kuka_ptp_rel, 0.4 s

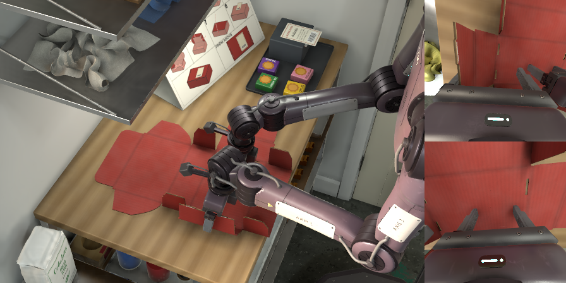R joints 12 -1 -24 70 -13 -78 37, 483 -60 835, 6 0 -100, 0 -100 0, 80. L joints 3 -1 -13 88 -12 -81 26, 487 102 890, 16 -8 -98, 0 -100 8, 100. Torso joints 905. Base. Camera 206 916 2135, 22 -62 -76, -94 -33 0

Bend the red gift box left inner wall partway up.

R: GRIP(80.0)
L: PTP_REL {A1 -0.34, A2 -0.93, A3 0.88, A4 0.95, A5 -0.41, A6 -0.58, A7 -0.35}
L: GRIP(100.1)
